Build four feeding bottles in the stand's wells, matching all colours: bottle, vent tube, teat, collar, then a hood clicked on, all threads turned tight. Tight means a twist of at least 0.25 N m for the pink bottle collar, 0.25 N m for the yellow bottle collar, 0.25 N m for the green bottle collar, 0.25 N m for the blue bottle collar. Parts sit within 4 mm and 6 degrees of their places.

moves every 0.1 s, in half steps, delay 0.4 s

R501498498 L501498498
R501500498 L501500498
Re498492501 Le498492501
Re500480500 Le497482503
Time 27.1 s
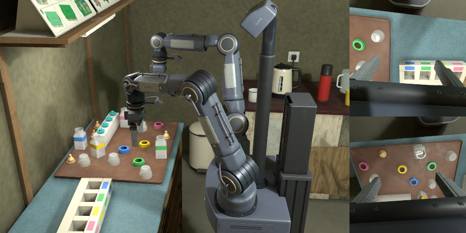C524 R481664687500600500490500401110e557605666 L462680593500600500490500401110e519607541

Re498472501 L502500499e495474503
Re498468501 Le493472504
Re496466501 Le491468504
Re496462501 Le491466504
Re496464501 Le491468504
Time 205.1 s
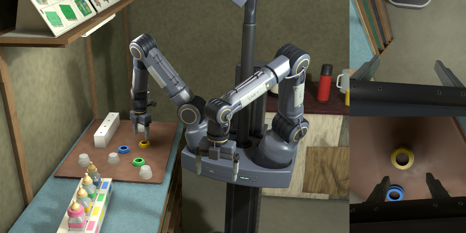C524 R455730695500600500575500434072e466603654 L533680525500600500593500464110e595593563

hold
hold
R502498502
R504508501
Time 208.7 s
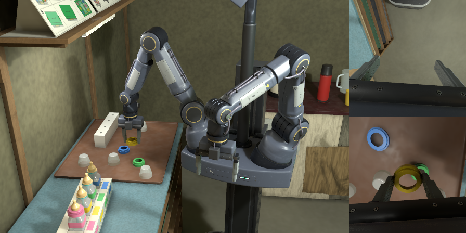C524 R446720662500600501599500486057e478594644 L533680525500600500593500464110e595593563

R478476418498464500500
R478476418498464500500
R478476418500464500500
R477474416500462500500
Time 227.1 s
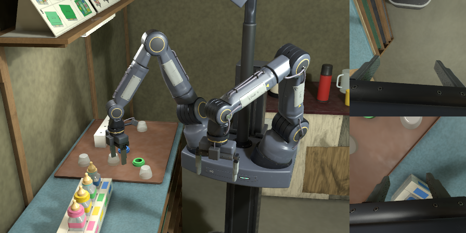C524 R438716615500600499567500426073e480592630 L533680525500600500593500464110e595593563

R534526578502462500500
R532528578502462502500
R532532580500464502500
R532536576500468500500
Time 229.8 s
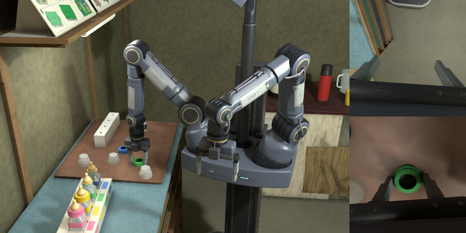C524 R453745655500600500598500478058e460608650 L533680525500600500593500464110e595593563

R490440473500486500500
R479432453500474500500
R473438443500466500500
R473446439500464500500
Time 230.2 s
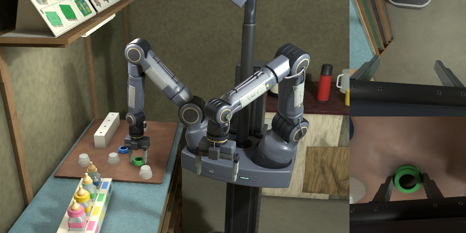C524 R453742654500600500598500479057e461606649 L532680525500600500593500464110e595593563

R473454439500464500500
R472456435500464500500
R470458434500464500500
R470460434498462500500
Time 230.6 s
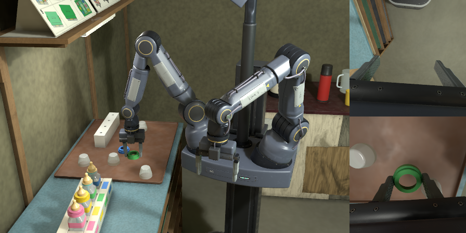C524 R448728644500600500600500499057e473596639 L533680525500600500593500464110e595593563

R469462430498462500500
R469464432500464500500
R469464430500464500500
R471464432498464500500
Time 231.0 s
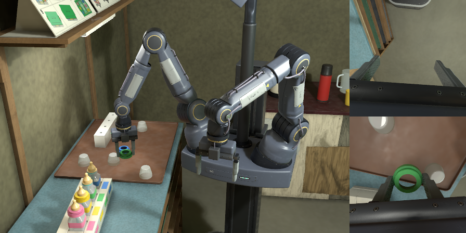C524 R442719630500600501596500526057e479593637 L533680525500600500593500464110e595593563

R469464432498462500500
R469466432500462502500e492504473
R469466432500464502500
R471464432498464500500
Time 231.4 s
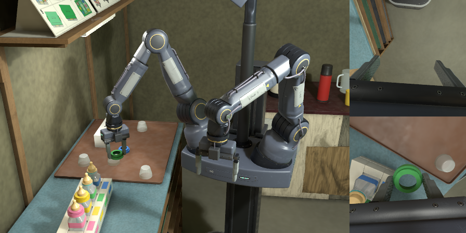C524 R434711615500600501586499552057e480592636 L533680525500600500593500464110e595593563

R469464432498464500500
R467466432500464500500
R469470430500464500500
R469472428500462500500
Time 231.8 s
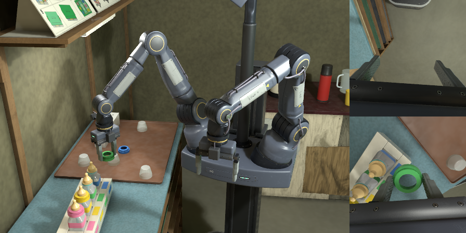C524 R428705602500600501570500571057e478593631 L533680525500600500593500464110e595593563

R467482428498464500500
R469498432498466500500
R478536451500472502500
R488570472500480502500
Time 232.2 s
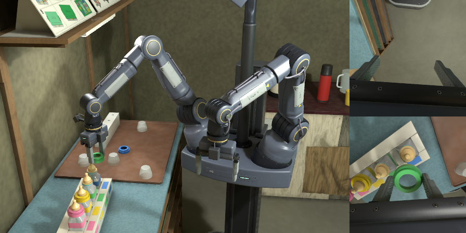C524 R420697584500600500545500589057e474596625 L533680525500600500593500464110e595593563

R496574488498490500500
R500554498498496500500
R502528502
hold
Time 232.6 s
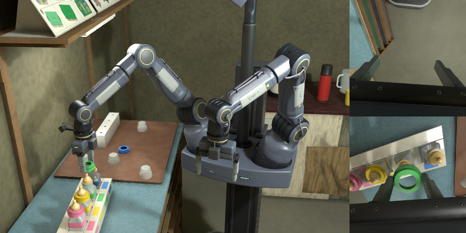C524 R414701572500600501523499597057e468602616 L533680525500600500593500464110e595593563

hold
hold
R500500502
R498504500
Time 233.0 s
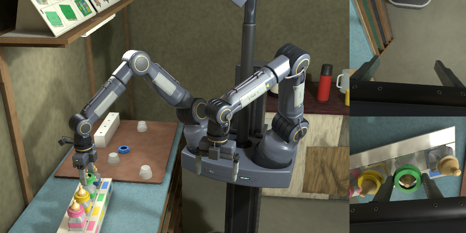C524 R413712571500600500520500598057e463607612 L533680525500600500593500464110e596593563

R500508500
R502508500
R502508502
R502506502
R504506501
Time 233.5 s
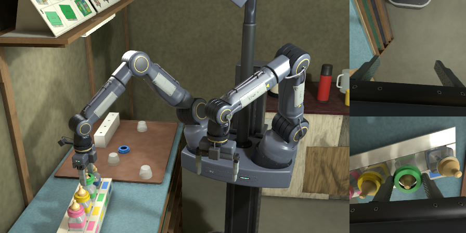C524 R413712571500600500520500598057e462608612 L533680525500600500593500464110e596593563

R504504501
R502502502
hold
hold
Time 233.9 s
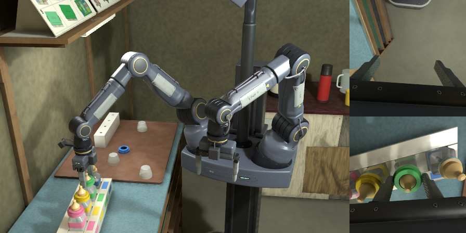C524 R413715571500600500520500598057e462609611 L533680525500600500593500464110e596593563

R502498502500526502500
R502500502500554502500
R502500502500580500500
R503500504500598500500
R503502504500608500500e517500467
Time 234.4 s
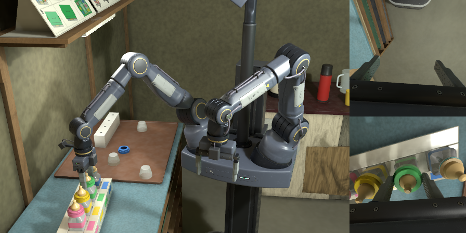C524 R413715571500600500520500598057e461609611 L533680525500600500593500464110e596593563

R503502504500608500500
R502502502502610500500
R503502504502610500500
R503502504500608500500
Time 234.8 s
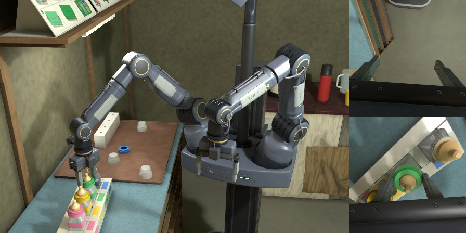C524 R413715570499600499569501573057e464609608 L533680525500600500593500464110e596593563

R505502503500608500500
R505502503502608500500
R505502503502608500500
R503502504500612500500e518512461
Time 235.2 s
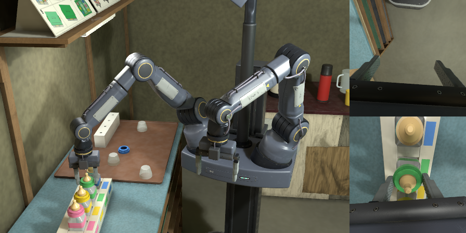C524 R413715570499600500599501510057e467609601 L533680525500600500593500464110e595593563

R505502503500610500500
R505502503500608500500
R505502503500608500500
R504502501500610498500
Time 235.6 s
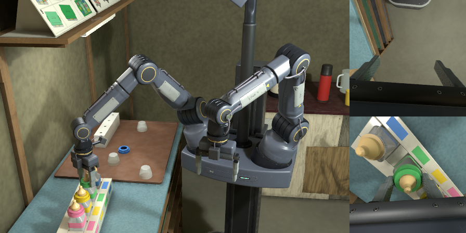C524 R413716570499600500570500428057e471609596 L533680525500600500593500464110e595593563

R504502501502612498500
R504502501502610500500e520524457
R504502501500610500500
R504502501500608500500
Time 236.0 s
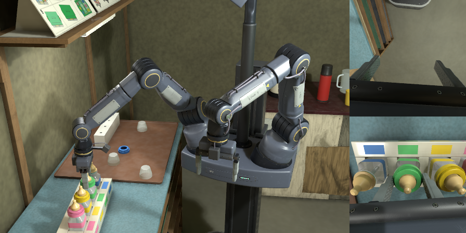C524 R413716571499600499496499400057e475611589 L533680525500600500593500464110e595593563

R504502501500610500500
R504502501500610500500e517530463
R504502501500606500500
R502502502500590500500
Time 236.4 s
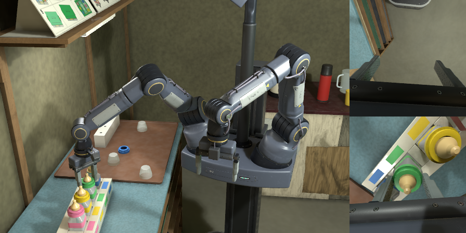C524 R413716571499600500424499435057e479615581 L533680525500600500593500464110e595592563

R502502502500568500515
R502502502500536500500
R502502502502512500500
hold
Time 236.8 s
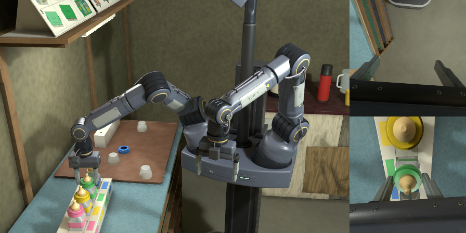C524 R413716571499600500400499510057e482620575 L533680525500600500593500464110e595593563

hold
hold
R504498499500494500500
R504498499500474500500
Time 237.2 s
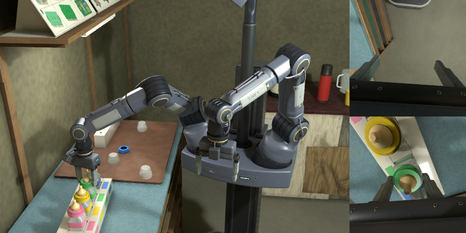C524 R413716571500600500409500540057e483622573 L533680525500600500593500464110e596593563

R502498502498450500500
R503498504500424500500e491486518
R502496502500404500500
R502496500500396500500
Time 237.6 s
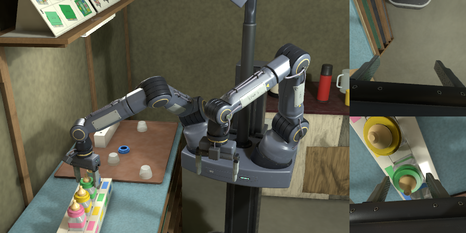C524 R413717571500600501408500539072e483622572 L533680525500600500593500464110e596593563

R500496502500394500500
R502498502500394500500e484484525
R502498500500392500500
R502498502500392500500
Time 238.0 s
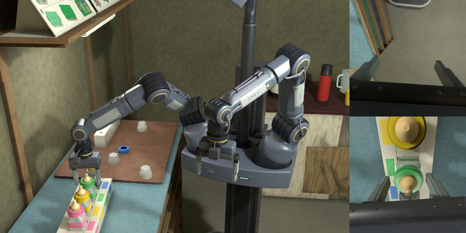C524 R413717571500600500400500497072e481619576 L533680525500600500593500464110e596593563

R502498502500392500500
R502498502500394500500
R502498502500392500500
R502498502500392500500e484492527
